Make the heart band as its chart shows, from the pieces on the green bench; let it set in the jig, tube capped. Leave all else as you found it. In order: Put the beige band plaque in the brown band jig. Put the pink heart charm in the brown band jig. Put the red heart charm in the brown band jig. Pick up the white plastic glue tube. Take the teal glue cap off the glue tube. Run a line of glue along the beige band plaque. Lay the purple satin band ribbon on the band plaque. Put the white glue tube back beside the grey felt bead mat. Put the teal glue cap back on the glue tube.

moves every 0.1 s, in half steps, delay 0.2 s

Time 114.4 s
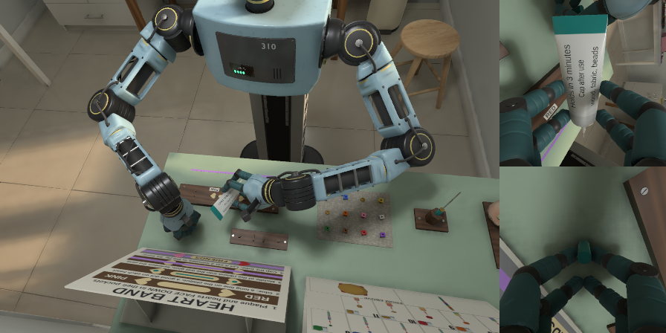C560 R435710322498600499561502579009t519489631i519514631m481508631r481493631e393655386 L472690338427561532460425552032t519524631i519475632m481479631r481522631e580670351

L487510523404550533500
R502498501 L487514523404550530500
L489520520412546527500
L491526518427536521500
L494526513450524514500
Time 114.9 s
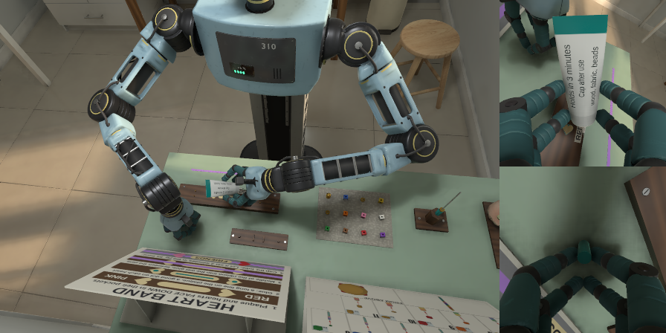C560 R435710322498600499561502579009t519489631i519514631m481508631r481493631e393656386 L469692342422559519501471596032t519524631i519475632m481479631r481522631e584672355

hold
L501508506488506503500
hold
L500500503
hold
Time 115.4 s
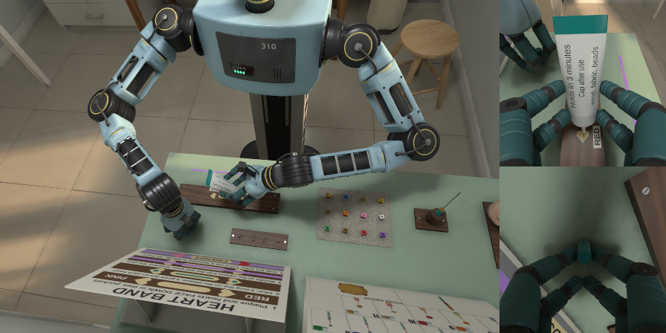C560 R435710322498600499561502579009t519489631i519514631m481508631r481493631e393656386 L468696343419557513516500599032t519524631i519475632m481479631r481522631e586673358

Rt500501500i501497500
Ri500499500m500499500r500501500
Rt500499500i500501500m500501500r500499500
Rt500497500i500503500m500504500r500496500
Rt500495500i500505500m500506500r500494500
Rt500491500i500508500m500511500r500488500
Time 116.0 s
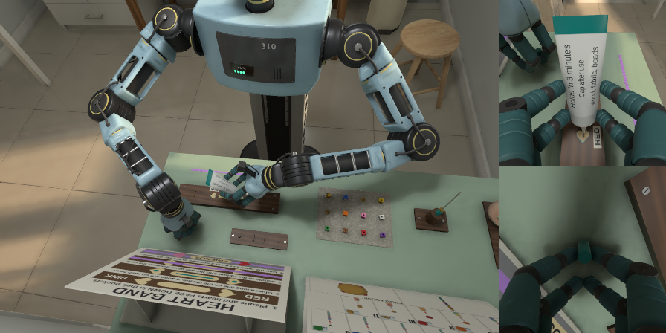C560 R435710322498600499561502579010t519489631i519515632m481508631r481493631e393656386 L468696343419557513516500599032t519524631i519475632m481479631r481522631e586673358

Ri500504499
Rm500507500
Rt500499500
Rr500498500
R500498503
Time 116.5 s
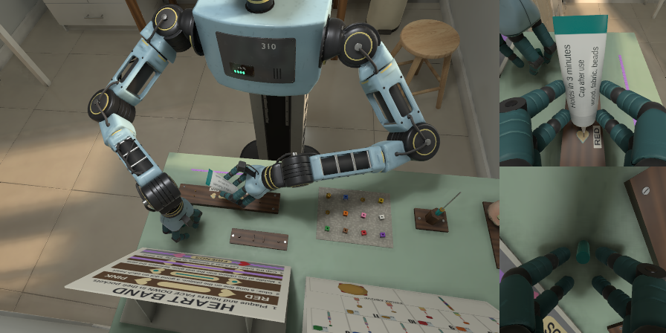C560 R435710322498600499561502579026t519479631i519521631m481519631r481481631e393656386 L468696343419557513516500599032t519524631i519475632m481479631r481522631e586673358

R500488503
R499474504
R497458510
R492446522500502500500 L499500502
R480442548500514500500 L499508502
R467444576500530500500t500504500i500496500m500496500r500504500 L497516500
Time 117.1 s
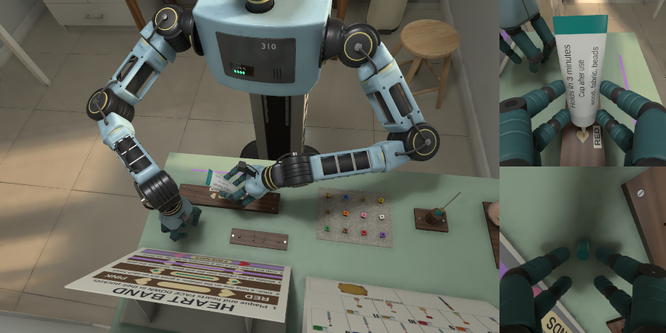C560 R434707323498600499561502579025t519479631i519521631m481521631r481479631e392654386 L468696343419557513516500599032t519524631i519475632m481479631r481522631e586673358

R456456600501546498500t500502500i500498500m500498500r500502500 L497518500
R449470615501556498500t500503500i500497500m500497500r500503500 L497516500
R445484623501564498500
R444494624501568498500
R445502625503572497500
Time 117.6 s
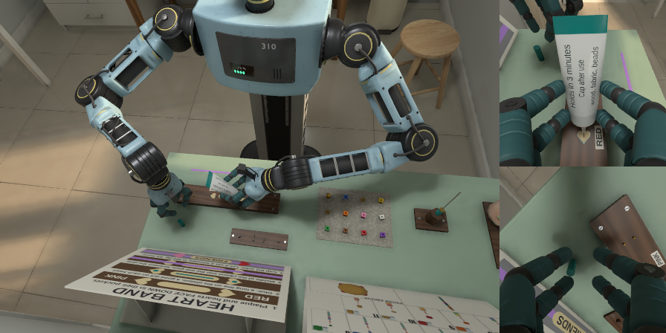C560 R428698337498600498576503565020t519482631i519518631m481518631r481482631e382652398 L468699343419557513516500599032t519524631i519475632m481479631r481522631e585674358

R447506624503574497500
R451508615503574497500
R456508603503570497500
R465508582503564497500
R474508564504556498500 L502500501
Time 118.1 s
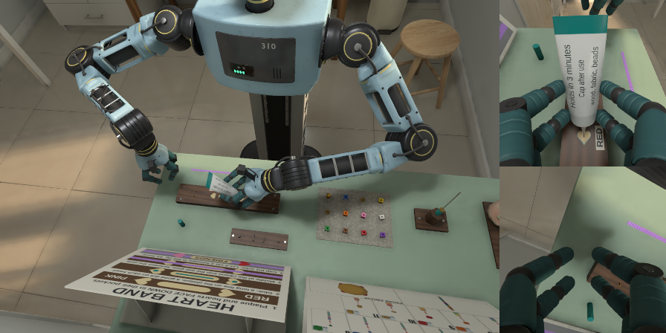C560 R417698361499600498598501522018t519483631i519517631m481517631r481483631e372646423 L468700343419557513516500599032t519524631i519475632m481479631r481522631e585674359

R486506540503540500500
hold
R498500509
hold
hold
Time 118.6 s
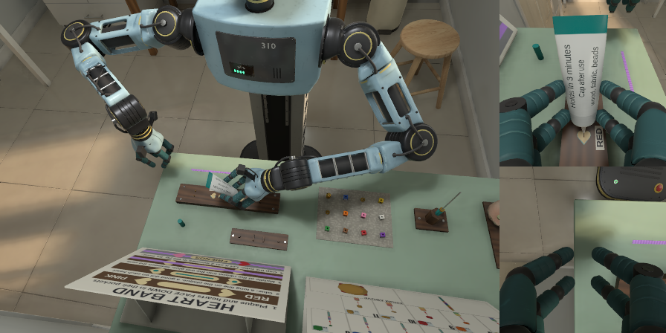C560 R412699373500600500599500487018t519483631i519517631m481517631r481483631e370638436 L468700343419557513516500599032t519524631i519475632m481479631r481522631e585674358

hold
Lt500495499i500510497m500507498r500491498
Lt500491498i500515495m500512497r500486496
Lt500490497i500517495m500513496r500485495
Li500516495
hold
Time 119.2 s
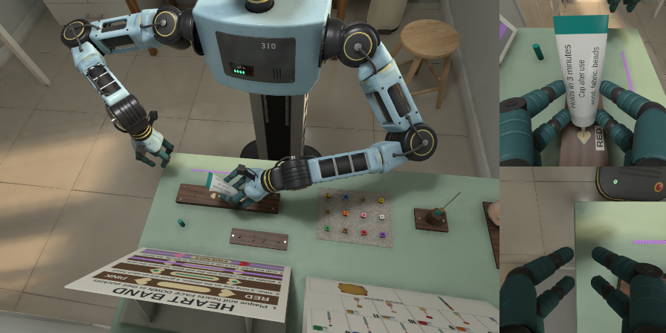C560 R412699373500600500599500486018t519483631i519517631m481517631r481483631e370638437 L468700343419557513516500599031t519524631i519476631m481480631r481521631e585674358

hold
hold
hold
hold
L499492502t500493498i500513496m500509497r500490497
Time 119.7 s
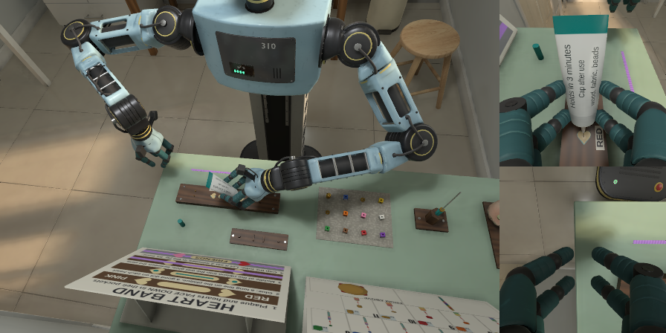C560 R412699373500600500599500486018t519483631i519517631m481517631r481483631e370638437 L468700343419557513516500599030t519523631i519476631m481480631r481521631e585674359

L496486502t500495499i500510497m500507498r500492498
L483484505i500509498m500505499r500494499
L472488506t500496499i500508498m500504499r500495499
L468498508t500496499i500507498r500495499
L472506506t500497499m500503499r500496499
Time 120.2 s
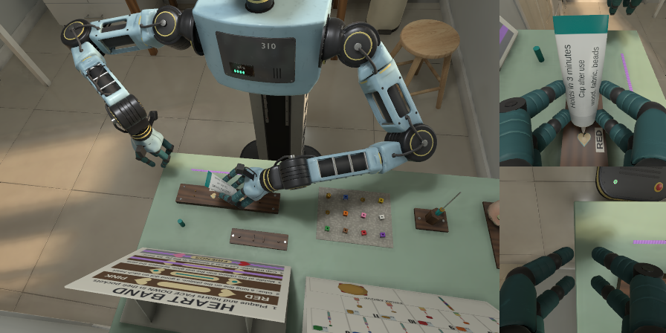C560 R412699373500600500599500486018t519483631i519517631m481517631r481483631e370638437 L467698343419557513516500599031t519523631i519476631m481479631r481521631e584674358

L483510505t500497500i500506499
L492508504
L499506502i500505499m500503500r500497499
hold
Lt500497499
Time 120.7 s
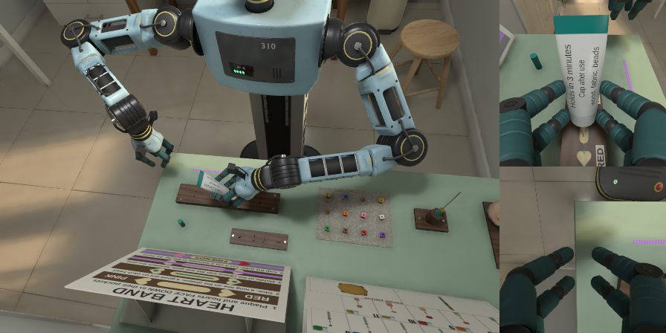C560 R412699373500600500599500486018t519483631i519517631m481517631r481483631e370638437 L461699344419557513516500599032t519524631i519475631m481479631r481522631e579676357

Lm500502499
hold
hold
L499500502t500495499i500510498m500508498r500492498
L496500502t500491498i500515496m500513496r500487496
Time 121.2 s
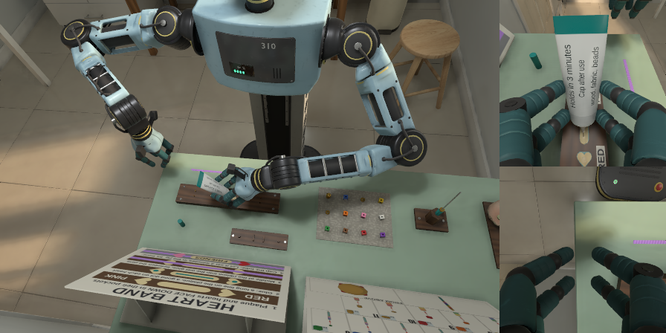C560 R412699373500600500599500486018t519483631i519517631m481517631r481483631e370638437 L461700344419557513516500599032t519524631i519475631m481479631r481522631e579676357

L495498503t500490497i500517495m500514496r500485495
L492498504i500516495m500513496
L492498504
L492498504
L492498504
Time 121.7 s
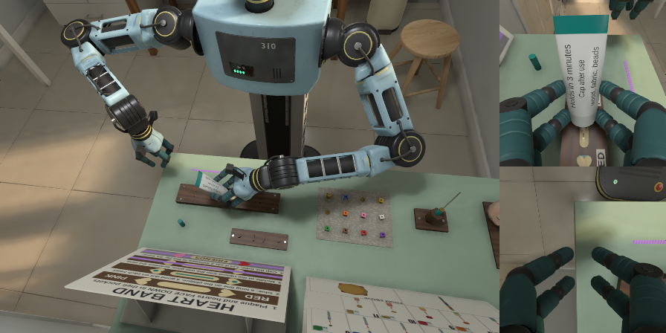C560 R412699373500600500599500486018t519483631i519517631m481517631r481483631e370638437 L460700344419557513516500599030t519523631i519476631m481480631r481521631e578677357

L492498504
L493498502
L493498502
L493500502
L492500504
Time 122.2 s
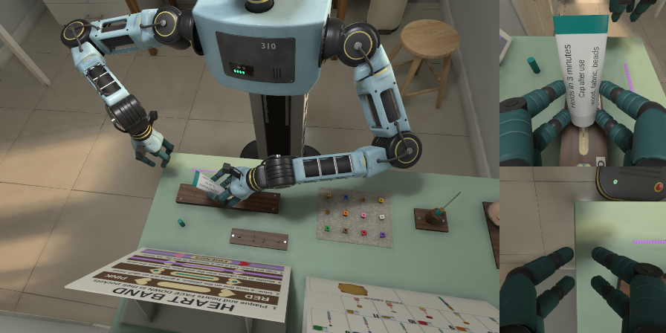C560 R412699373500600500599500486018t519483631i519517631m481517631r481483631e370638437 L458700345419558513516500599030t519523631i519476631m481480631r481521631e577677356

L493500502
L493498502
L493498502
L492498504
L492498504
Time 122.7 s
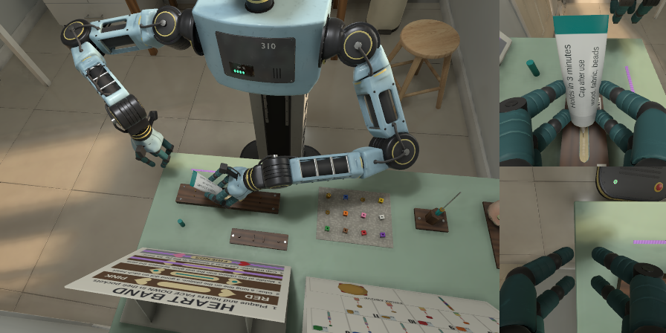C560 R412699373500600500599500486018t519483631i519517631m481517631r481483631e370638437 L456700345419558513516500599030t519523631i519476631m481480631r481521631e575678356

L492498504
L492498504
L493500502
L493500502
L493498502
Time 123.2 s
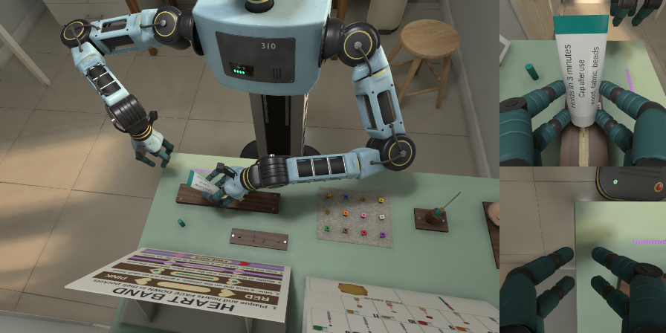C560 R412699373500600500599500486018t519483631i519517631m481517631r481483631e370638437 L454700345419557513516500599030t519523631i519476631m481480631r481521631e573678355

L492498504
L492498504
L492498504
L493498502
hold
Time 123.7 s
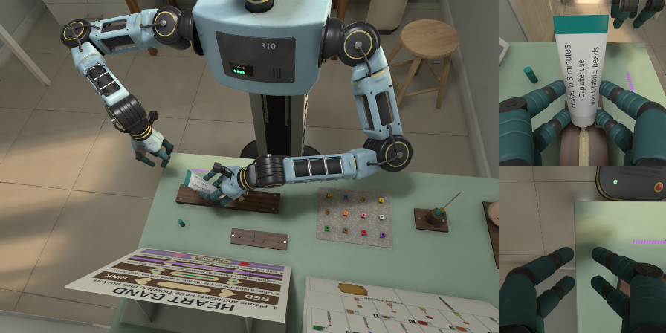C560 R412699373500600500599500486018t519483631i519517631m481517631r481483631e370638437 L452700346419558513516500599030t519523631i519476631m481480631r481521631e571678355

hold
hold
hold
L500492503t500493498i500513496m500509498r500490498
L497486503t500494499i500511497m500506499r500493499
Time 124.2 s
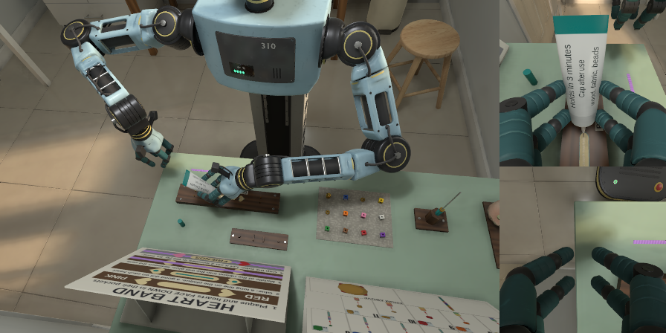C560 R412699373500600500599500486018t519483631i519517631m481517631r481483631e370638437 L451700346419558513516500599030t519523631i519476631m481480631r481521631e570679355

L483484505t500495499i500509498m500505499r500494499
L472488506t500496499i500508498m500504499r500495499
L468498508t500496499i500507498r500496499
L472506506t500497499i500506498m500503499
L483510505
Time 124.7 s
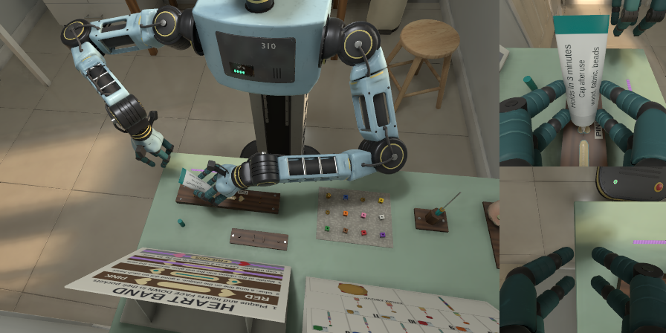C560 R412699373500600500599500486018t519483631i519517631m481517631r481483631e370638437 L448698346419557513516500599031t519524631i519476631m481479631r481522632e568679354

L493510502i500506499r500497499
Li500505499m500503499
Lt500497500
hold
hold
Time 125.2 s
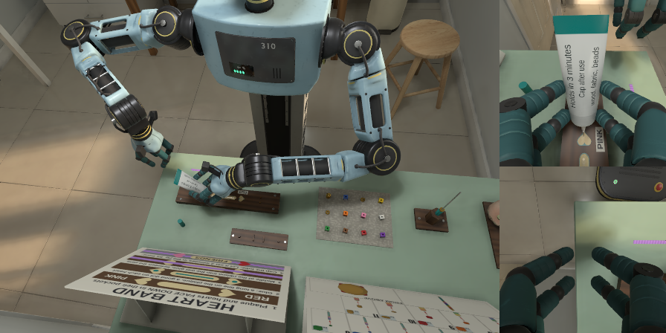C560 R412699373500600500599500486018t519483631i519517631m481517631r481483631e370638437 L445700347419557513516500599032t519524631i519475631m481479631r481522632e564680354

Lt500494498i500510497m500507498r500491497
Lt500491498i500515496m500512497r500486496
Lt500490497i500516495m500514496r500485495
Li500516495
hold
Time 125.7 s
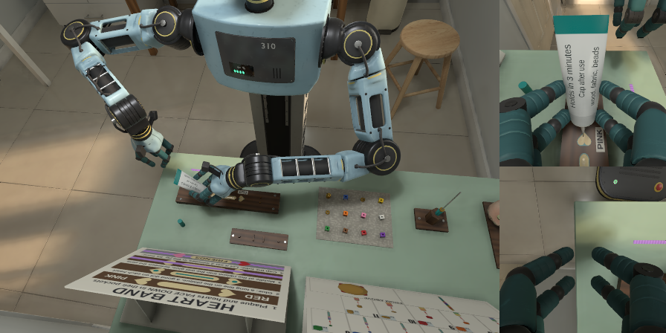C560 R412699373500600500599500486018t519483631i519517631m481517631r481483631e370638437 L445700347419557513516500599031t519523631i519476631m481480631r481521631e564680354

hold
hold
hold
hold
L503496503t500493498i500513497m500510497r500490497
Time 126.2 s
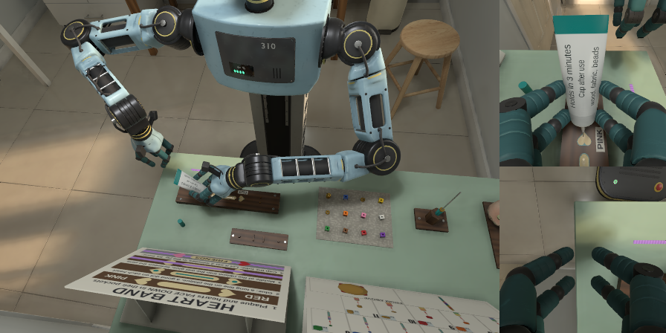C560 R412699373500600500599500486018t519483631i519517631m481517631r481483631e370638437 L445700347419557513516500599030t519523631i519476631m481480631r481521631e564680354

L503492503t500495499i500510498m500507498r500492498
L502486501i500509498m500506498r500494498
L504478501t500496499i500508498m500505499r500495499
L511466499508494496500t500497499i500507498m500504499r500496499
L522458498519484492500r500496499
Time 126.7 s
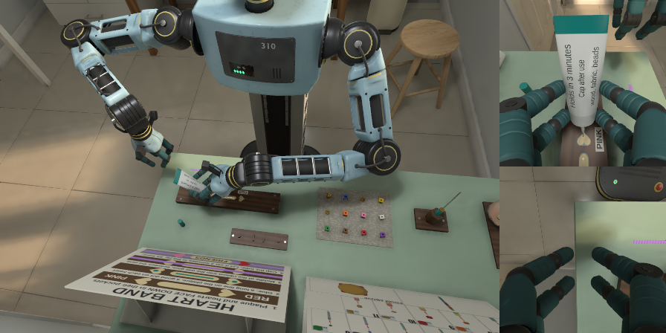C560 R412699373500600500599500486018t519483631i519517631m481517631r481483631e370638437 L445698347419557513516500599031t519523631i519476631m481479631r481521631e564679354

L534458496538468484500i500506498m500503499r500497499
L543466494554452477500i500506499
L549474493565442473500t500497500i500505499
L552482493569434471500
L555488493569430471500
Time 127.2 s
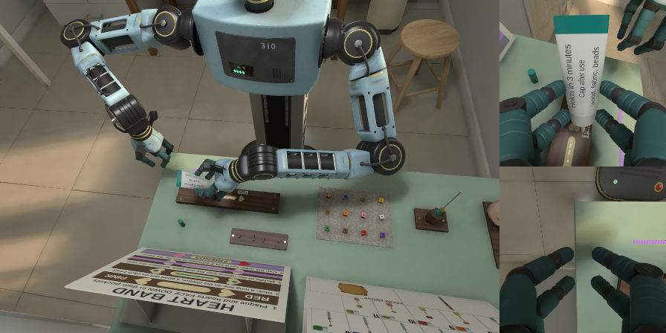C560 R412699373500600500599500486018t519483631i519517631m481517631r481483631e370638437 L451691346423562511497478598032t519524631i519475631m481479631r481522631e566678352

L555492493568428470500
L555494493565426470500m500502499
L556496491564424472500e508506509
L556498491561422472500
L557502492560420474500m500503500
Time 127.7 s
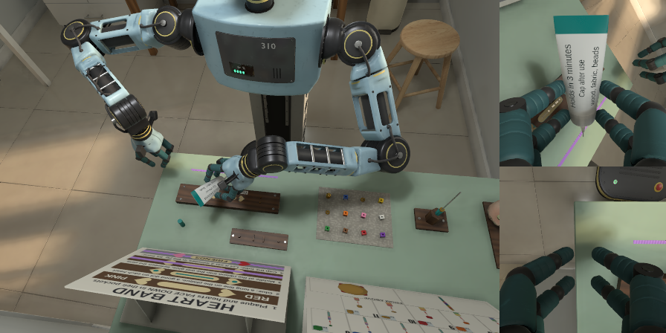C560 R412699373500600500599500486018t519483631i519517631m481517631r481483631e370638437 L461689344432573508448444564032t519524631i519475631m481479631r481522631e569677353

L557502492557418474500
L557504492556416475500
L556506491552414477500
L556506491549412478500e504510514
L556508491546410478500
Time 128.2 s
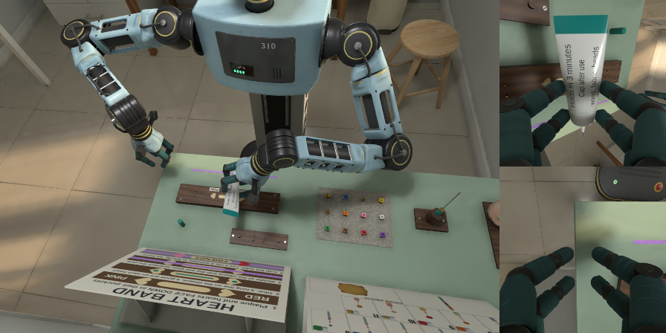C560 R412699373500600500599500486018t519483631i519517631m481517631r481483631e370638437 L473690342442582504418442501032t519524631i519475631m481478631r481522631e571679355

L557508492546410478500
L556512494542408480500
L555512493541408481500
L555514493538406482500e516498505
L555514493535404482500e525484497
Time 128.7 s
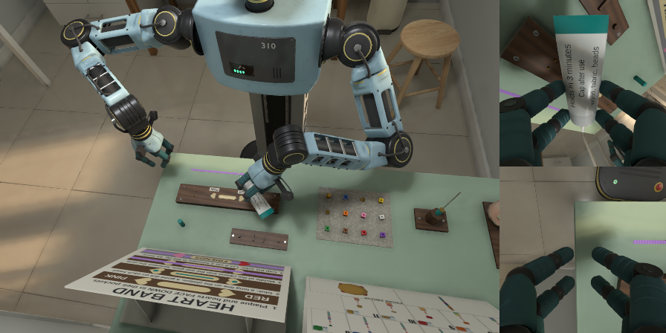C560 R412699373500600500599500486018t519483631i519517631m481517631r481483631e370638437 L484692340454589498432464437032t519524631i519475631m481479631r481522631e573681358

L555516493532402482500e531478494
L555516493530402485500e536472490
L553518491527402486500e535474492
L553520491523402488500e535474492
L552522493522400489500e530478498
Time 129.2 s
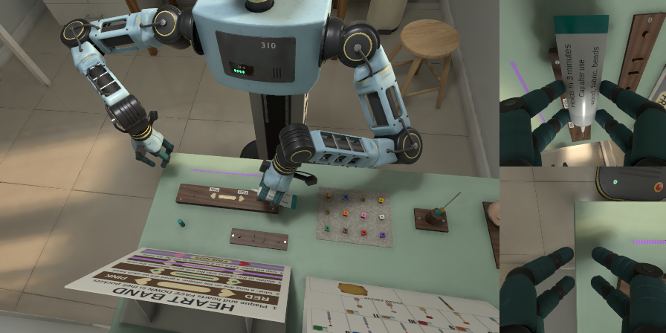C560 R412699373500600500599500486018t519483631i519517631m481517631r481483631e370638437 L495695338468594494486488402032t519524631i519475631m481479631r481522631e578678359

L552522493519400489500e528478500
L549524493515398491500e526482503
L547528492512398492500e524482502
L546532493509398492500e519494508
L543536494508400493500
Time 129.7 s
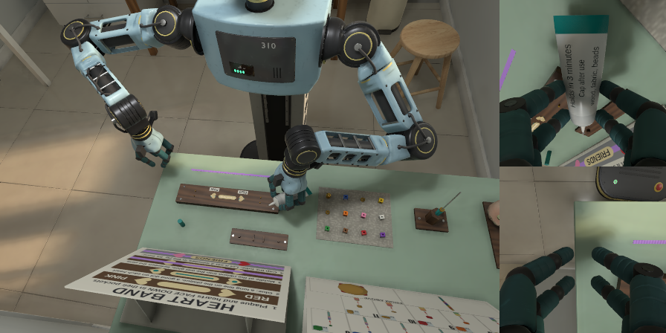C560 R412699373500600500599500486018t519483631i519517631m481517631r481483631e370638437 L505700336481598489552500415032t519524631i519475631m481479631r481522631e585674358

L539540496503410493500
L531544497501422493500
L522542498498438496500
L514536501498450499500
L507522501499468502500
